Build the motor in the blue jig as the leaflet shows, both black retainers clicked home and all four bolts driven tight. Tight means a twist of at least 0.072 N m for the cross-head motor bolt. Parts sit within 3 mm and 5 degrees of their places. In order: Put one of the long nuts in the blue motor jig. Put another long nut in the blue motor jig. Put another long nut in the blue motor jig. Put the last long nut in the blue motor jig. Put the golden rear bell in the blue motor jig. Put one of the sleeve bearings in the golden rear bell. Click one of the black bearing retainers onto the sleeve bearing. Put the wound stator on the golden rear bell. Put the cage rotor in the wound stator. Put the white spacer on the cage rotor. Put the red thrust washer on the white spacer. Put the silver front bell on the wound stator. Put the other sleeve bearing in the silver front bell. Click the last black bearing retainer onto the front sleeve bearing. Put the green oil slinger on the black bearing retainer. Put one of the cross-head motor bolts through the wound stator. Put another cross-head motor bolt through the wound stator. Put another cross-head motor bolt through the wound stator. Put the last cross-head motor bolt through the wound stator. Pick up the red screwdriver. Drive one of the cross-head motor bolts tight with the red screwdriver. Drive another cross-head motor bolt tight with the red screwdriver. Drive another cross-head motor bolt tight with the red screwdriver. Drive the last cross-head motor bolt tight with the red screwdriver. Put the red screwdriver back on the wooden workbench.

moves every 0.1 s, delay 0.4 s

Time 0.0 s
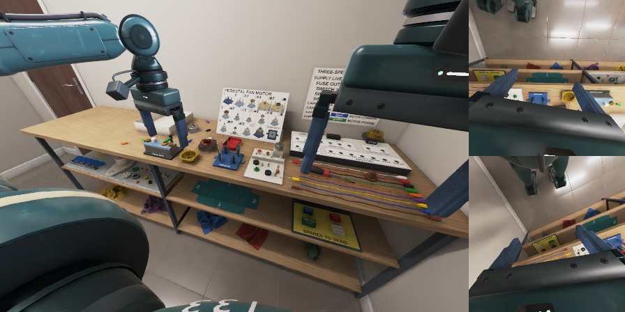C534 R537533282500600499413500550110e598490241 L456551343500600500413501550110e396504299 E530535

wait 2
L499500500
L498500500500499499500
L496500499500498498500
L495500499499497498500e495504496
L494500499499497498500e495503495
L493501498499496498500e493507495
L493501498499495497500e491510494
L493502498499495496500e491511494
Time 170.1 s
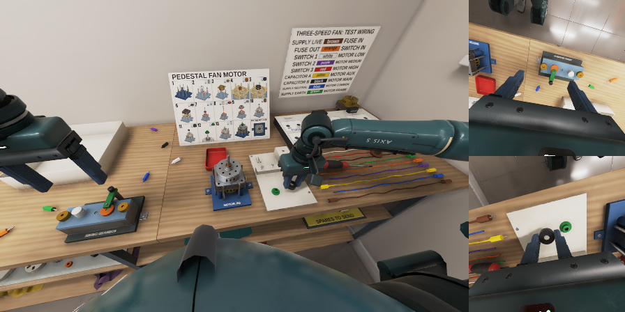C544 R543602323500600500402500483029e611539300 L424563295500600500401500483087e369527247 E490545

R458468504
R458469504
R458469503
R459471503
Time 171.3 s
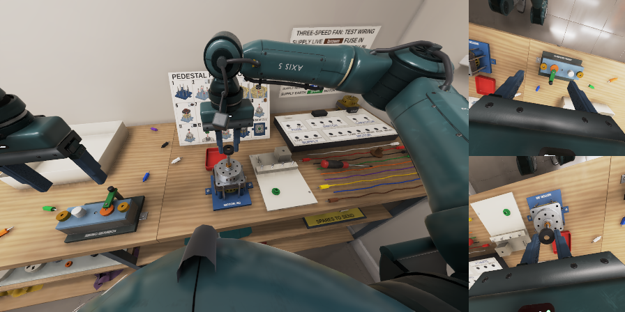C544 R496572328501600500401501483029e571524320 L424563295500600500401500483087e369527247 E490545

hold
R499501500
R499503500
R499505500
R500505500
R500504500
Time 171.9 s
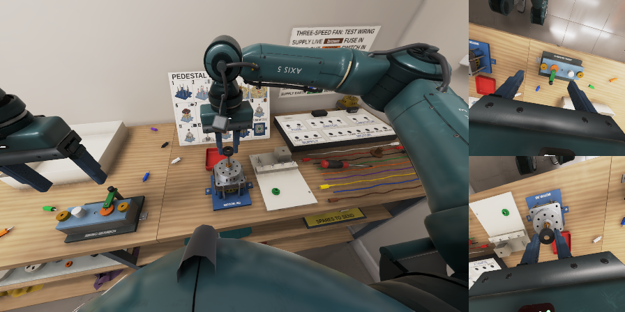C544 R496573328500600500401500483029e571524320 L424562295500600500401500483087e369527247 E490545

R500503500
R500503500
R500504500
R500503500
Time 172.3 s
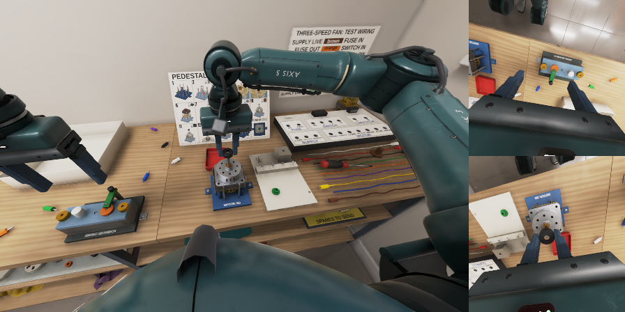C544 R496575328500600500402500483029e570525320 L424562295500600500401500483087e369527247 E490545

hold
hold
R500512500
R500522500
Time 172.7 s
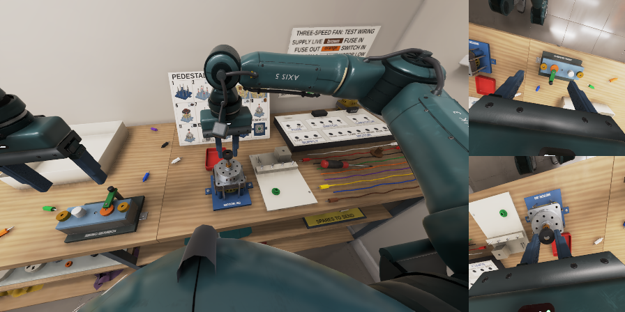C544 R496576328500600500401500483029e571526320 L424562295500600500401500483087e369527247 E490545

R500520500
R500513500
hold
R500502500
hold
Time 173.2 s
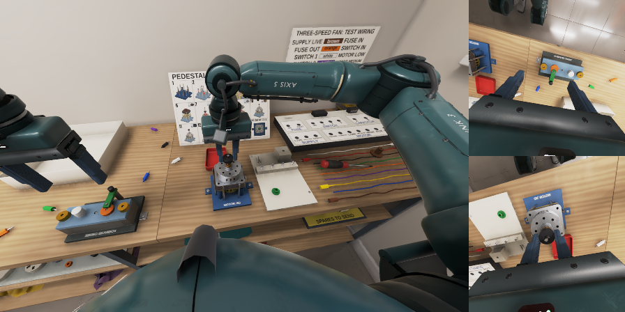C544 R496582327501600500401501483029e571529321 L424562295500600500401500483087e369527247 E490545

hold
R500500500
R500502500
R500503500
R500503500
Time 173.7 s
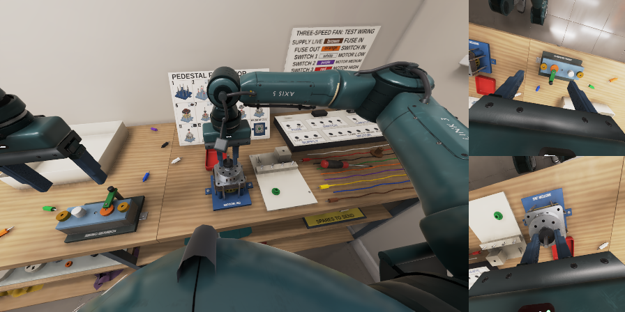C544 R496585327500600500401500483029e571530321 L424562295500600500401500483087e369527247 E490545

R500503500
R500504500
R500503500
R500500500
hold
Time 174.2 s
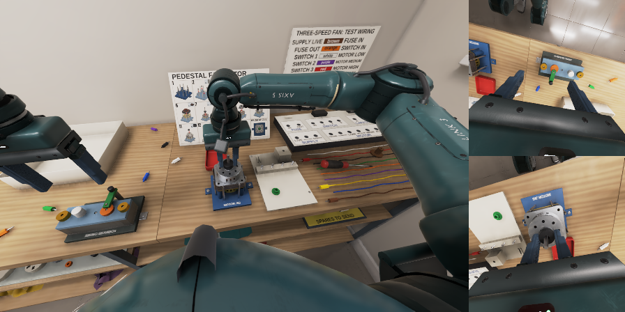C544 R496586328500600500401500483029e571530321 L424562295500600500401500483087e369527247 E490545

hold
hold
hold
hold
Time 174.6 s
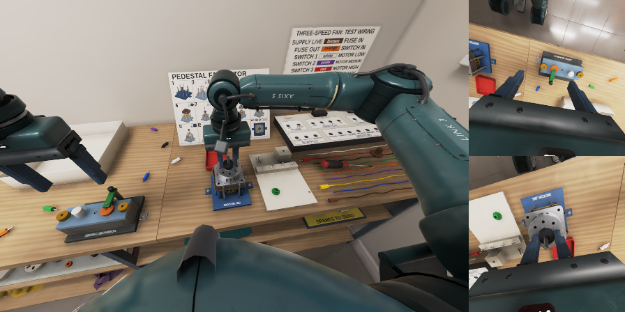C544 R496586328500600500402500483029e571531321 L424562295500600500401500483087e369527247 E490545

R500500500500500500510
R500500500500500500508
hold
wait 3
R500495500
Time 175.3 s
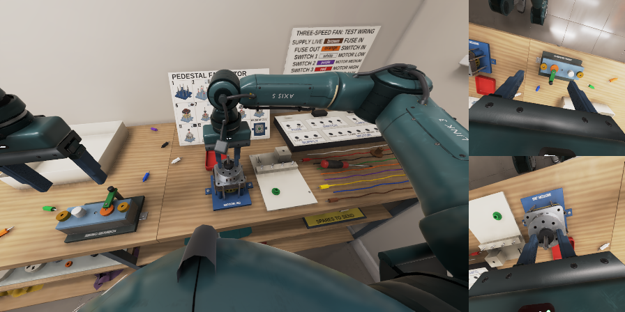C544 R496586328500600500402500483037e571531321 L424562295500600500401500483087e369527247 E490545

R500491500500500500476
R500493500
hold
hold
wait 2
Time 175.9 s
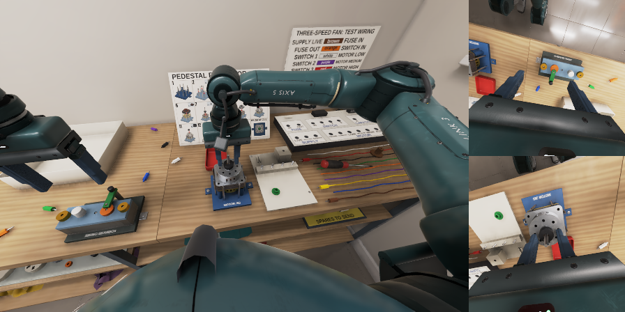C544 R496584327500600500402500483027e571529321 L424562295500600500401500483087e369527247 E490545

hold
R500503500
R500507499
R501509499
R501511499
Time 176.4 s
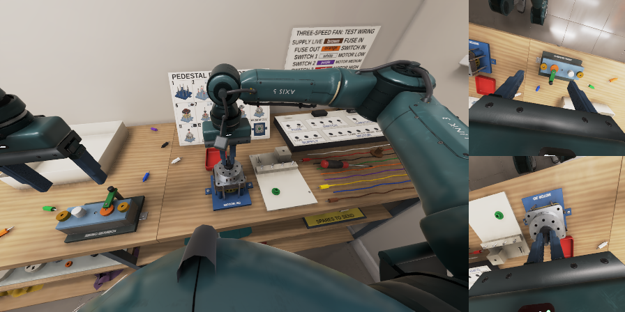C544 R496584328500600500402500483013e571529321 L424562295500600500401500483087e369527247 E490545

R501515499
R502518498499500499500
R502518498
hold
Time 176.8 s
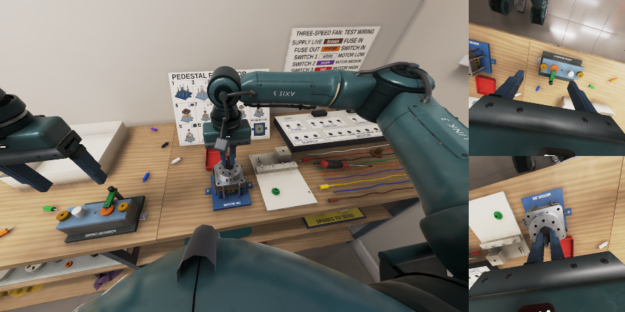C544 R496585328500600501401500483013e571530321 L424563295500600500401500483087e369527247 E490545

hold
R502501498
R503483498
R503461499
R505448499500500500515
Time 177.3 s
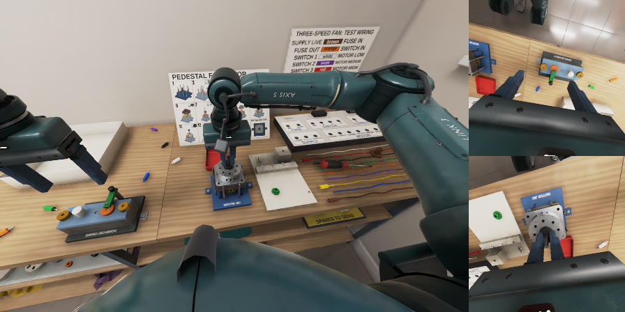C544 R496585328500600502401500483013e571530322 L424563295500600500401500483087e369527247 E490545

R511449498
R521455498
R535472496
R547489495e544498485
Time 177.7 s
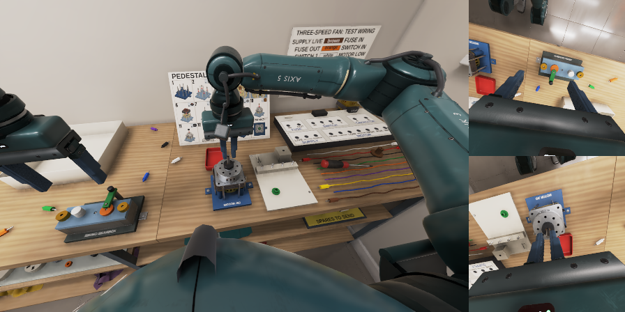C544 R498571327501600500402501483015e572524320 L424562295500600500401500483087e369527247 E490545

R553498494e550502480
R552502494500500500500
R544515495
R535529497
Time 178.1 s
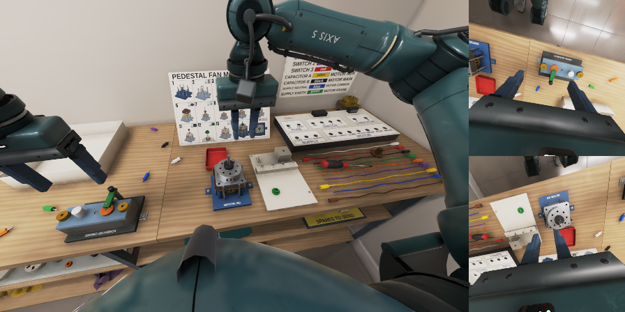C544 R512558325501600500401501483028e584519315 L424563295500600500401501483087e369527247 E490545

R523541499
R513549499
R507553499
R504553500e505519497
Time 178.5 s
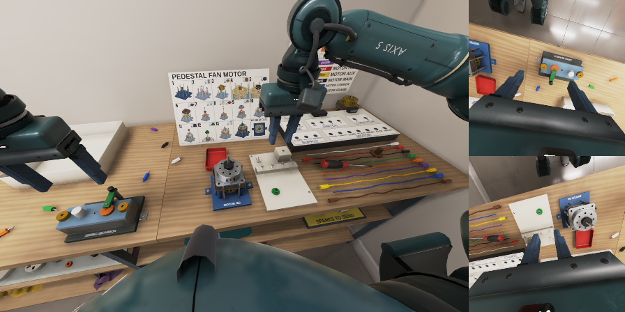C544 R531564323500600500401500483028e603525306 L424562295500600500401501483087e369527247 E490545

R503553501
R502553500
R501550500
R501544500
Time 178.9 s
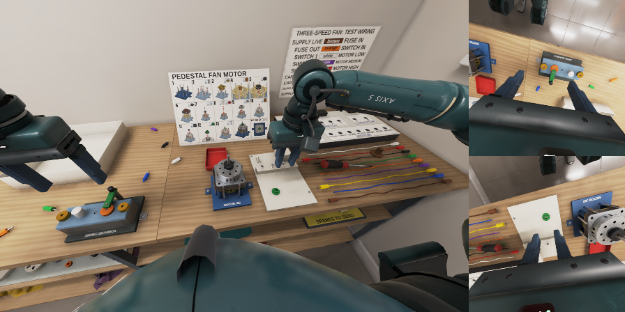C544 R535586323500600500402500483028e608534303 L424562295500600500401500483087e369527247 E490545

R501529500
R500513500
R500504500
hold
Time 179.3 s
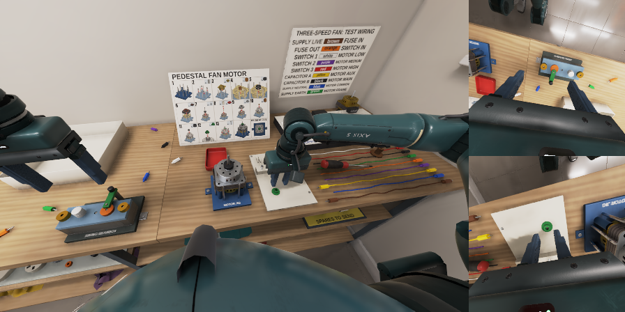C544 R536608323500600500402500483028e608543303 L424563295500600500401500483087e369527247 E490545

hold
hold
hold
R500505500
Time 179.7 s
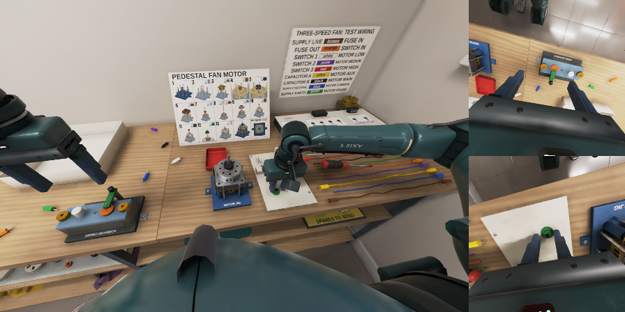C544 R536612323500600500402500483028e608545303 L424563295500600500401500483087e369527247 E490545

R499510500500500500472
R499509500
hold
hold
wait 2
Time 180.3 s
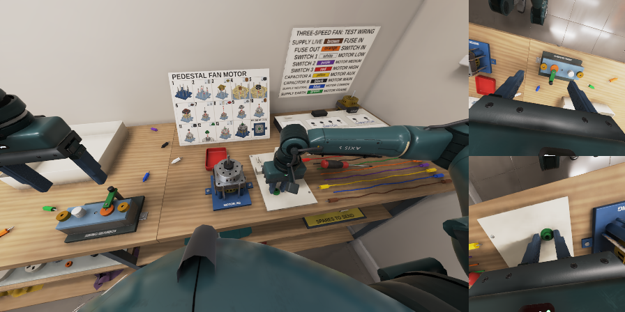C544 R536614323500600500402500483017e607546303 L424563295500600500401500483087e369527247 E490545

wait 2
R496483500
R490467501
R480459502e484481514
R472458503
R467459504
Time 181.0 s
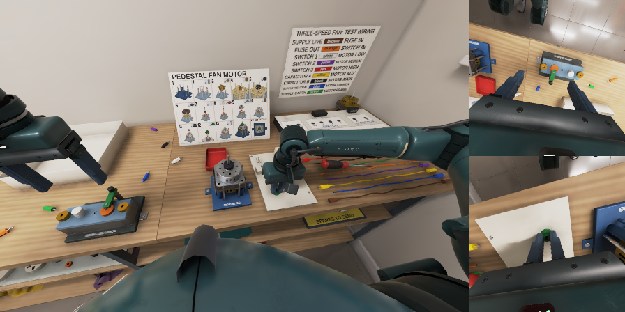C544 R536614322500600500402500483014e607545303 L424563295500600500401500483087e369527247 E490545

R465461504
R464461504
R463461504
R463462504
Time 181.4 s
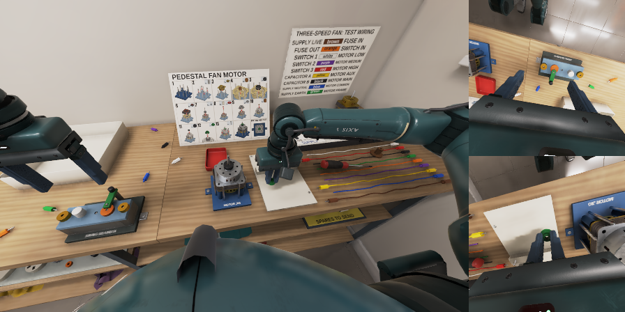C544 R526596324500600500402500483014e598538311 L424563295500600500401500483087e369527247 E490545

R463466504
R466478504
R471492503e473490505
R483502502e486495502
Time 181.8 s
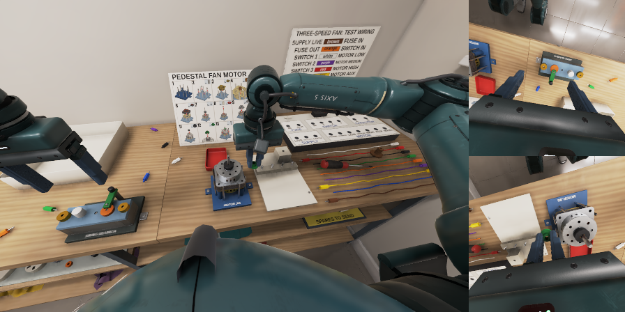C544 R510579326501600500402501483014e582530318 L424563295500600500401500483087e369527247 E490545

R495506501e496502501
hold
R500502500
hold
